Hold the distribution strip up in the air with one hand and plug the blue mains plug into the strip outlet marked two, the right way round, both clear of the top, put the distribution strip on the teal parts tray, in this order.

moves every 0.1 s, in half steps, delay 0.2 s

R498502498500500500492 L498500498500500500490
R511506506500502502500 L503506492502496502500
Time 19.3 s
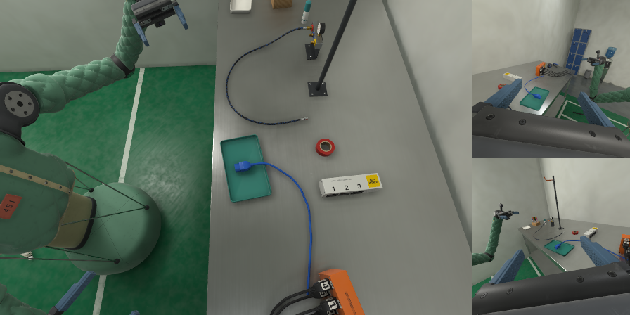C567 R441624234553507584585495447110e383741167 L448618394545507411411507455110e353717462

R536514519498508504485 L510514483503490504485
R560522532495512507500 L519522474503486508500
R575528542495516509492e534488520 L526526467505482511490
R587530548494518511500e541488529 L531530464506478513500
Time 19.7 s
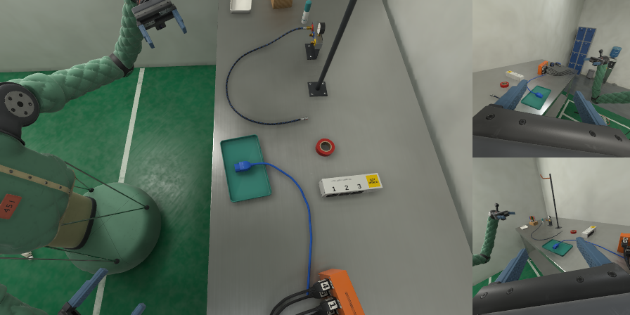C567 R448626238557510582582497443095e385740168 L450621391550510414413504450091e351715464

R590532550494520511493e544484534 L531532464506474513490
R591532548494520511500e546482534 L529534461506474513500
R589532548493520511492e547482538 L529534461506474513491
R593532548492520513500e551480543 L531534462508474515500
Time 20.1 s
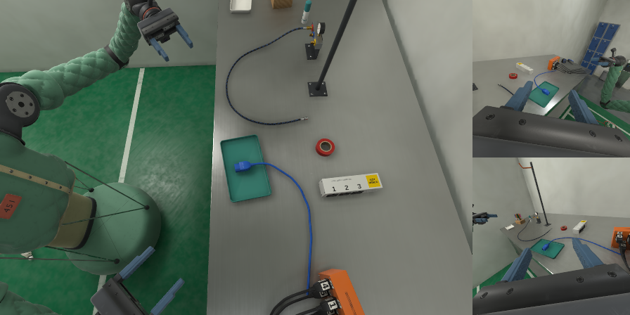C567 R467632249566519573574501433080e393738174 L458628383562519424423499436071e347707470

R592532550494520513500e550478547 L531534464508474515490
R591532548494520513500e550480549 L529534463506474515500
R590532550492520513500 L529534463506474513500e532434516
R589532548493520511500 L527532465506474513500
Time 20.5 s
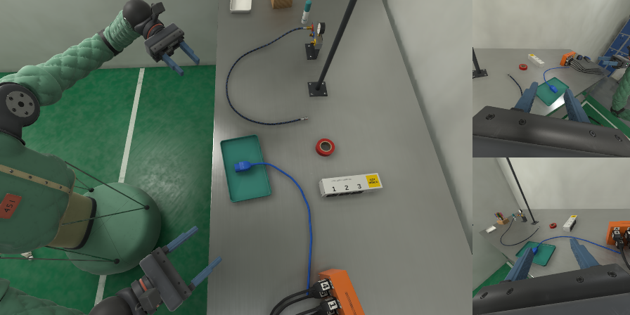C567 R488639260573529562564504423072e403734184 L465635376573530438437495423052e347691477

R589532548494520511500 L526532467506474513500
R591532548494520511500 L526532467508474515500
R589530548493520511500e548470563 L527532465508476515500
R590530550492520513500 L527532463506476513500
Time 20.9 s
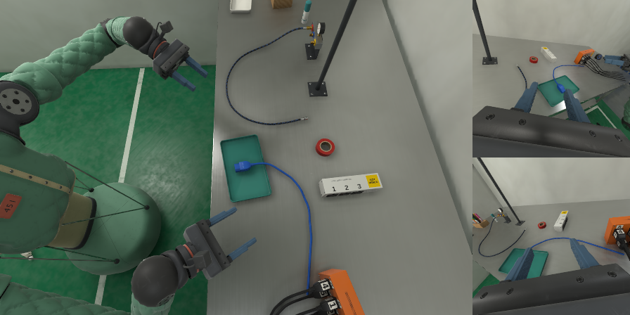C567 R507646270578539550552505415072e412729194 L471642369579541454453493412052e358685476

R587530548494520511500 L527532465506476513500
R585530547494520511500 L525530465506474515500
R586536550494520511500e548438518 L525530463508474515500
R586538550493520511500e555410483 L525532463508474513500
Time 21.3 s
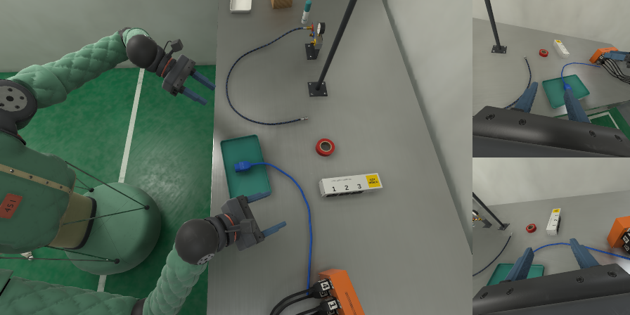C567 R526653281580548536539505408072e421722206 L478649362581551471471493405052e378690466

R585542543493520511500e554398473 L525532463506476513500
R583546545494518511500e552396485 L524532467506476513500
R581550545494516511500e550396500 L522528471506478513500
R575552542495516509500e545404514 L518524470505482511500
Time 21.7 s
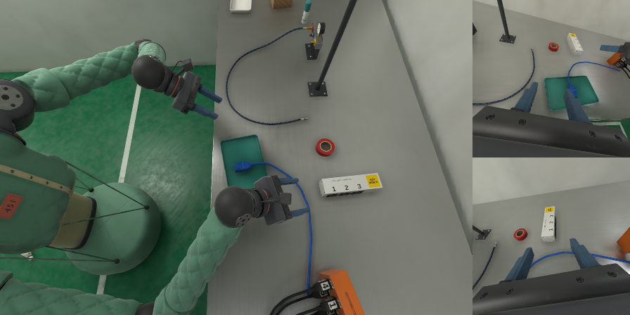C567 R545662292580556522525503403072e432702202 L484656354579560489489496401052e395694454

R568552537497514510500e539414525 L517522474505484509500
R557550530497512508500e532434534 L513520477505486507500e541500463
R547544526497510508500e527440538 L511516479503488506500e534488474
R530530518497508506500e518454529 L506510487501492504500e522488485
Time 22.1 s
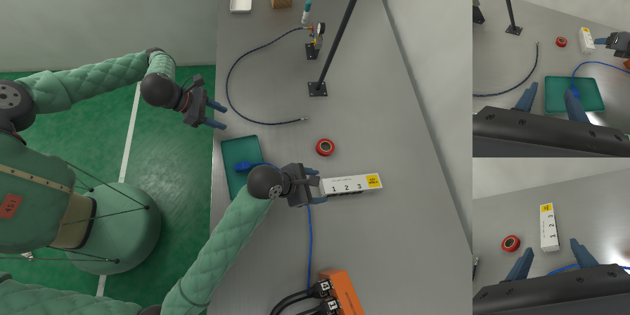C567 R561673300577562511514501401072e440685205 L488661349576565501502499400052e406695444

R511510506e510476517 L501504494e509494493
R500502500
L498500498500500500500
hold
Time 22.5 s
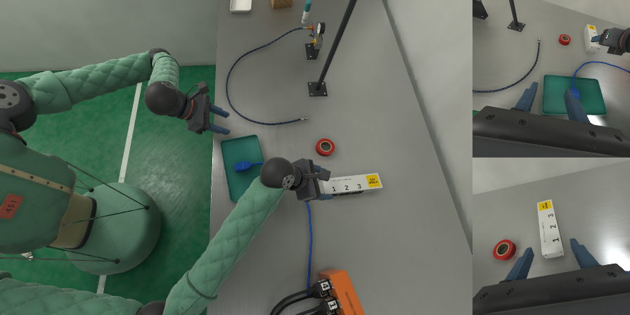C567 R565677302576565508511499401072e442679208 L489662347574567504505500400052e408693443

hold
hold
R496500498 L496498498
hold
L496500498
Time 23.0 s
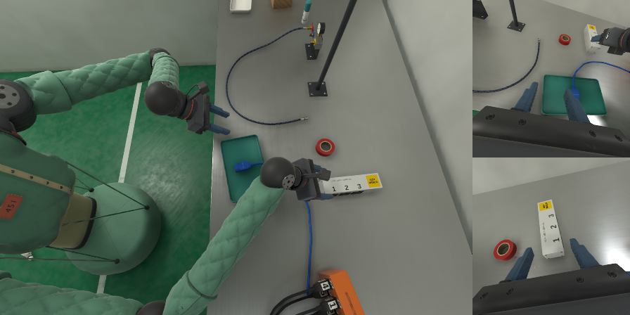C567 R565677303576565508511500401072e442679208 L489662347574567504505500400052e408693443

hold
hold
R506520499
R516542500
R522554501
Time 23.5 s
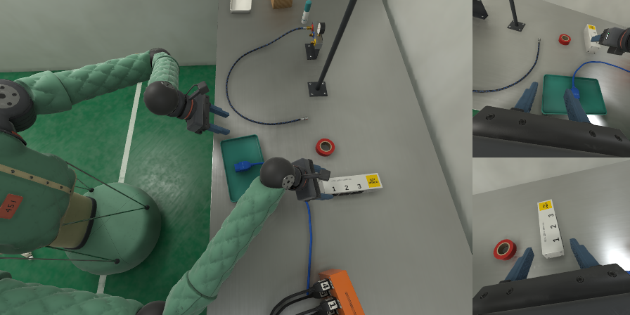C567 R565679303576565508511500401072e442680208 L489662347574567504505500400052e408693443

R524552501502498498491
R520542501
R516534500
R508518501
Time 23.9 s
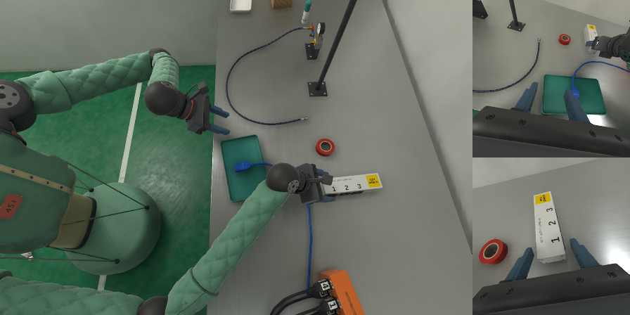C567 R570689303576564509511500401068e442683210 L489662347574567504505500400052e408693443

hold
hold
R498500498500500500475
hold
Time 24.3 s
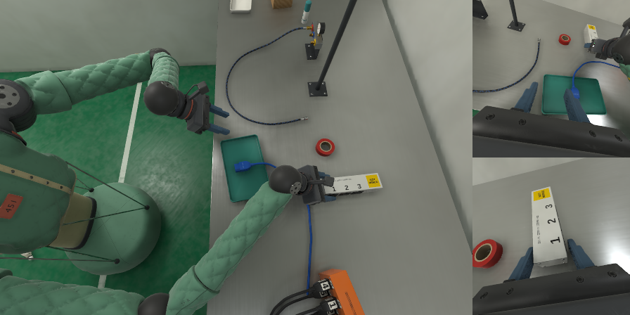C567 R572692303576564509512500401063e441684212 L489662347574567504505500400052e408693443

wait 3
R498500498500500500500
hold
hold
R493474495500498500500
R485450492500492500500
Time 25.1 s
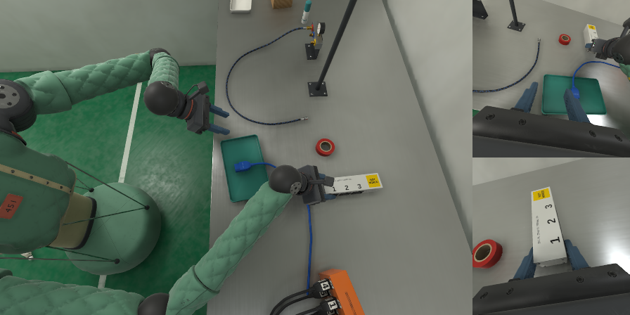C567 R572692303576564509511500401052e442684212 L489662347574567504505500400052e408693443

R466432483500482498500
R445434475500472498500
R430450467502468498500
R422466464502464500500 L498500498
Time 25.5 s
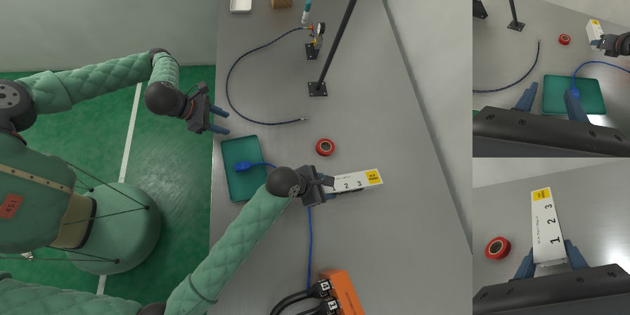C567 R567682301575564515521500402052e441681206 L489662347574567504505500400052e408693443

R418480461500462500500 L503504490499498508500e515484494
R419484459500462498500 L508510483498496516500e528462489
R419490459502464498500 L511514475497496524500e537456483
R417492459502464500500 L512516471496496528500e542454475
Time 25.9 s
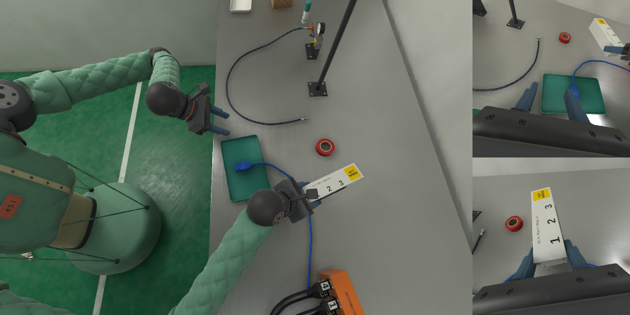C567 R549675293567564537549499413052e434683182 L490663346570571504507499400052e411689442

R415490459502462500500 L514518468496496530500e544456469
R413492458502462500500 L514518468496496532500e545456465
R413496458502462500500 L515518466496494534500e543462467
R413494456502462498500 L515518466496494534500e541460467
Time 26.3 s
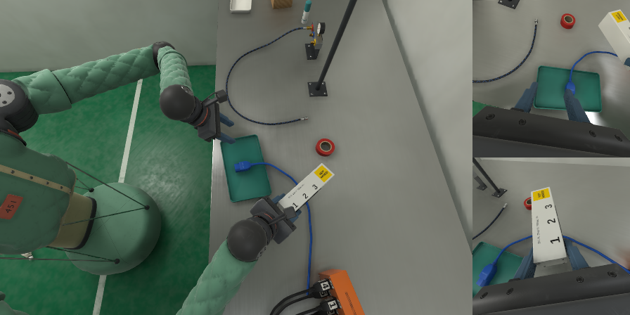C567 R531673284554565554571500429052e425685166 L493667339553585504510499401052e419680438

R411496456502462498500 L513522465496496532500e539460465
R413496458500464500500 L513522465496496532500e537464464
R413496458500464500500 L514524468496494532500e535466464
R415498459502464500500 L514526468496494532500e533466464
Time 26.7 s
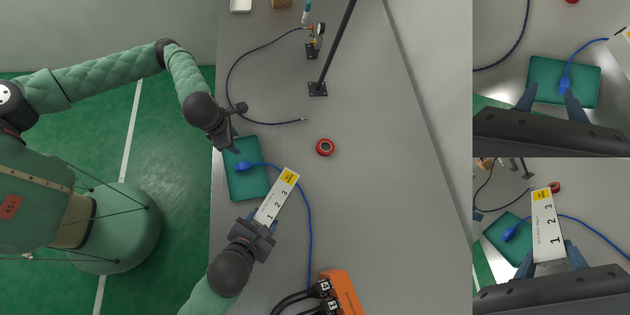C567 R513673275538564567587500451052e414687152 L497672332530595503514499401052e426671432

R419500459502464500500 L512528469496494530500e528470467
R424500464502468500500 L510530473497496526500e526474467
R434500467502472500500 L509536477497496522500e522478473
R447500473502478500500 L509534481496498518500e517476480
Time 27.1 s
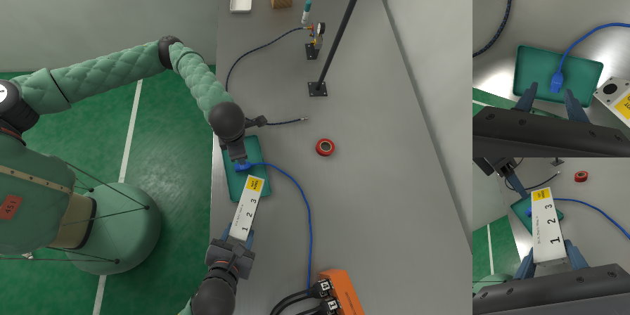C567 R495672267519564574597500475052e405688142 L500678325508600502519500402052e432664426

R466500485502486500500 L505524491496498512500
L500506498
hold
hold
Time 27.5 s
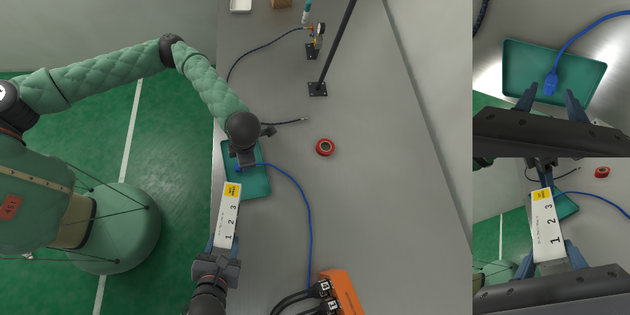C567 R488672263511564576599500486052e401689139 L501682323499600500520500402052e433661424

L496518499500502498500e502490498
L496536499e499484504
R498498500 L496544499e500494502
L496542499500500500490
